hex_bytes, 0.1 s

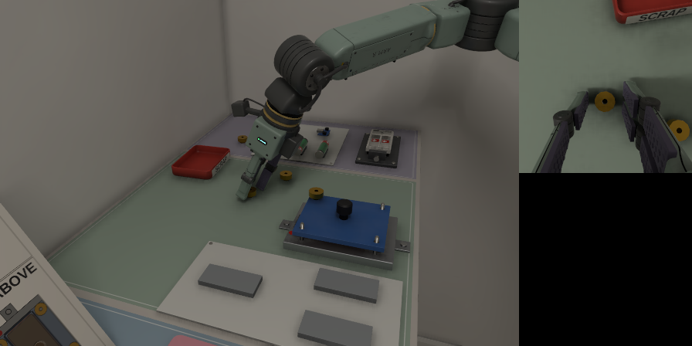R -26 357 644, -36 91 19, 48 0 88, 42. Camera 1204, -1 46 89, 100 3 0

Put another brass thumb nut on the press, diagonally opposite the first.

800800800800800800DEB
